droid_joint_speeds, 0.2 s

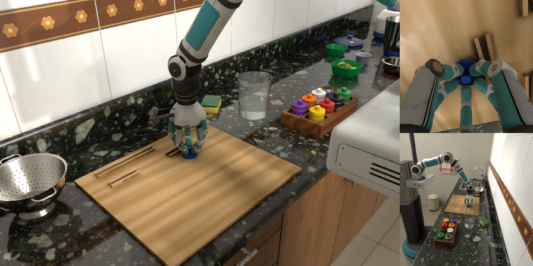R joints -6 60 84 0 35 80, 651 60 890, 0 0 -100, 28 -96 0, 26, tips 0 -21 147, 20 -6 146, 12 17 147, -12 17 147, -20 -7 146. Torso joints 842. Base. Camera -30 664 1463, 63 -60 -50, -70 -71 -3

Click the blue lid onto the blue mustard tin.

[-0.01, 0.02, -0.01, 0.00, 0.00, 0.01, 0.90, 0.000, 0.013, 0.000, -0.015, 0.002, 0.000, -0.008, -0.010, 0.000, 0.007, -0.010, 0.000, 0.015, 0.008, 0.000, 0.000, 0.000, 0.000, 0.00]
